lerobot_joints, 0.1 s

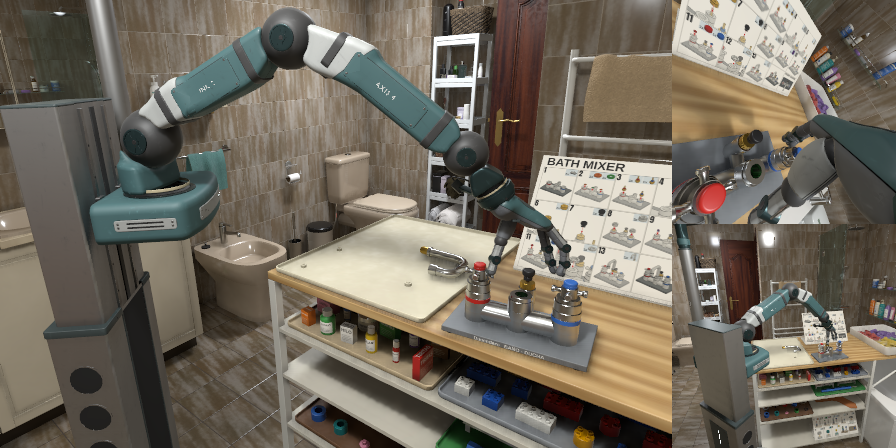R joints 17 55 74 13 -14, 741 -207 1017, -2 -15 -99, 99 -10 0, 96, tips 15 -12 123, 23 102 126, 6 106 125. Torso joints 771. Base. Camera 358 -923 1359, 6 95 -31, 100 -8 -4
{"j1.pos": 17.4, "j2.pos": 54.7, "j3.pos": 74.5, "j4.pos": 13.1, "j5.pos": -14.3, "grip.pos": 100, "thumb_x.pos": 15.4, "thumb_y.pos": -12.3, "thumb_z.pos": 122.9, "index_x.pos": 23.5, "index_y.pos": 101.6, "index_z.pos": 125.6, "middle_x.pos": 6.3, "middle_y.pos": 106.0, "middle_z.pos": 125.3, "t1.pos": 770.7, "forward.pos": 0.0, "left.pos": 0.0, "turn_left.pos": 0.0}

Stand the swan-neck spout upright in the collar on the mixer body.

{"j1.pos": 17.1, "j2.pos": 54.0, "j3.pos": 74.9, "j4.pos": 13.3, "j5.pos": -14.3, "grip.pos": 91, "thumb_x.pos": 15.4, "thumb_y.pos": 0.2, "thumb_z.pos": 124.4, "index_x.pos": 23.5, "index_y.pos": 96.1, "index_z.pos": 125.6, "middle_x.pos": 6.3, "middle_y.pos": 96.9, "middle_z.pos": 125.2, "t1.pos": 770.7, "forward.pos": 0.0, "left.pos": 0.0, "turn_left.pos": 0.0}
